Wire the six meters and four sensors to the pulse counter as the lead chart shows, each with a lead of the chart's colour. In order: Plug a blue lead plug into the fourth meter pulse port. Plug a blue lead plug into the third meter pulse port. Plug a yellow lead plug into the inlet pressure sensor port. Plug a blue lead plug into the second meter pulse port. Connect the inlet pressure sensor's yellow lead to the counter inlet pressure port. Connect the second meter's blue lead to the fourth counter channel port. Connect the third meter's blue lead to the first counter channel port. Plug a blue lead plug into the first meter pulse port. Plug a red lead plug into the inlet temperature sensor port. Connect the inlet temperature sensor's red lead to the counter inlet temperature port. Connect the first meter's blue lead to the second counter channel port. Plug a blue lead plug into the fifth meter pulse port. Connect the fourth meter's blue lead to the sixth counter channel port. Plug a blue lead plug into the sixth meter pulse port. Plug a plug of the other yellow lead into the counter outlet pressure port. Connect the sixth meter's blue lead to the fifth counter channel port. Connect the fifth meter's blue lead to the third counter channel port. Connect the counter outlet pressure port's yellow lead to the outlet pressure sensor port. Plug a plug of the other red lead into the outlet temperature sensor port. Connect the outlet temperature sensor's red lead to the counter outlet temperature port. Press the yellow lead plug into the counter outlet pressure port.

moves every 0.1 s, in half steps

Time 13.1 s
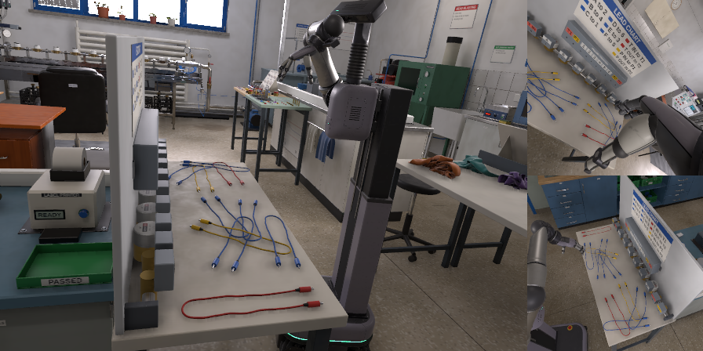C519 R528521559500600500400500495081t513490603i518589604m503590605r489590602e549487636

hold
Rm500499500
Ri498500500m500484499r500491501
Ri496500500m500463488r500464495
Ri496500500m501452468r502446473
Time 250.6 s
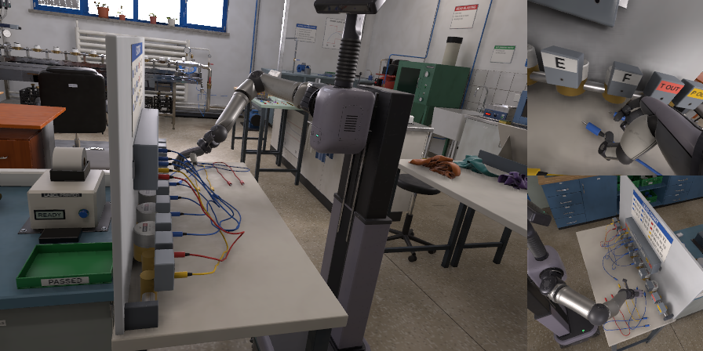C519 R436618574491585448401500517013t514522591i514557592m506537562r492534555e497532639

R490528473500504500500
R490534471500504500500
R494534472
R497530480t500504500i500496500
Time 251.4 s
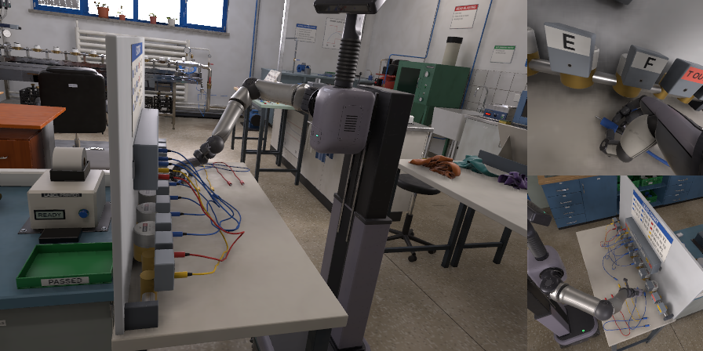C519 R434627569490585448402500519005t514526591i515551592m506537562r492534555e492539632

Ri500495500
Rt500499500i500499500
Rt500504497i501495497m500500499r500500499
R502498498t501511494i502490493m500500497r500500498
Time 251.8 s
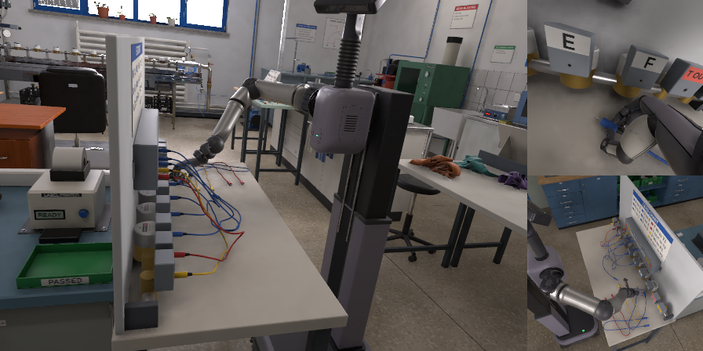C519 R433627569490585448402500519003t514527590i515548591m506537562r492534555e492539632

R502494498t502516491i503486490e502500504
R502488498t502514492m500500497r500500498e502496504
R502476498t502515492i503485491m500500497r500500498e504484506
R502464498r500500498e504478506
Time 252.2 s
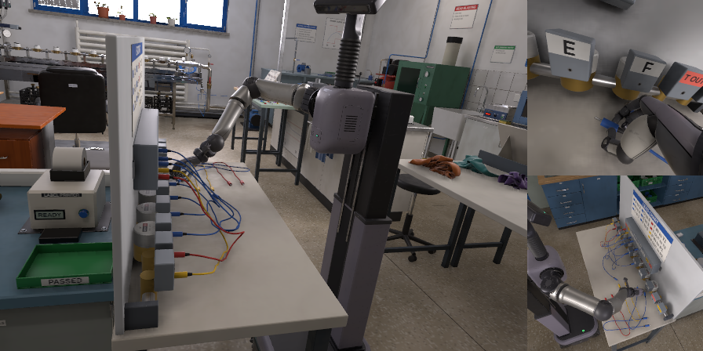C519 R434624568490585448402500519002t514528590i516547591m506537558r492534552e492538633

R502454498m500500497r500500498
R502448500r500500498
R502454500
R502464500t503515491m500500498r500500498
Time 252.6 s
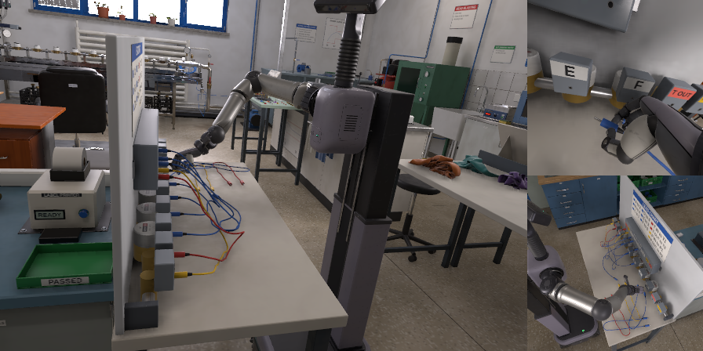C519 R434616569490585448402500519002t514528590i516547591m506537555r492534550e494532634

R502478498
hold
Rm500501498r500501498
hold
hold
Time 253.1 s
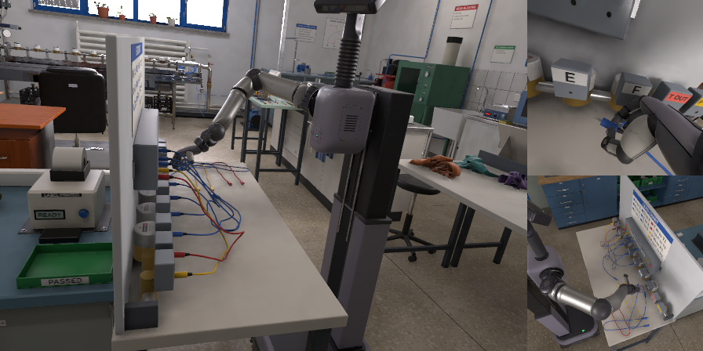C519 R434614569490585448402500519002t515528590i516547591m506538553r492535548e494530635

R502498498502508500500
R504498496502518500500t502516491r499501500
R505498492502530500500
R509496487502540500500
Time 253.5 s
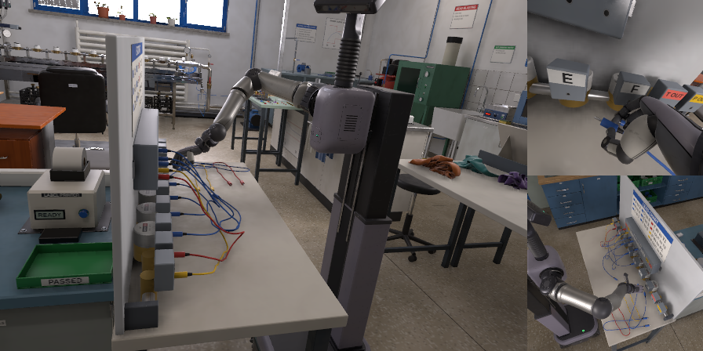C519 R434614568486585450404500528002t515528590i516547591m506538552r491536547e493530633

R513494481502544500500
R516494475502546500500
R518494469502546500500
R520494467504546498500
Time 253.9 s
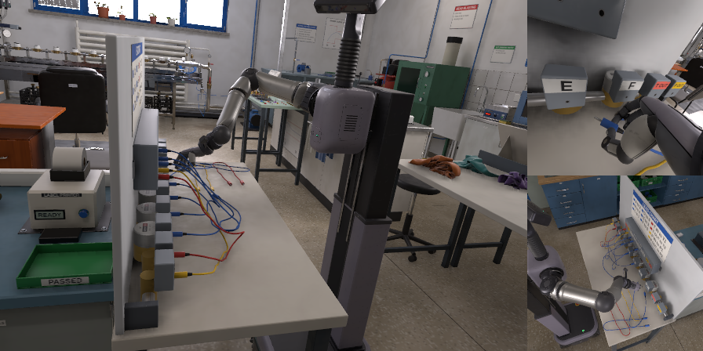C519 R435614565473586456415500553002t514528590i516547591m506538552r491536547e489530625

R520492465504546498500e478506437
R519490463502546498500
R521492462502546498500
R519492463502546498500
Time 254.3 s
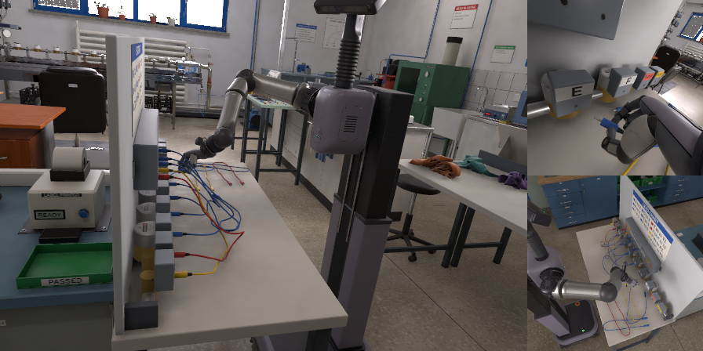C519 R438612559463587467434500575002t514528590i516547591m506538552r491536547e486531614

R519492463502548498500
R518492465502548500500
R512494469502546498500
R504494474502546498500
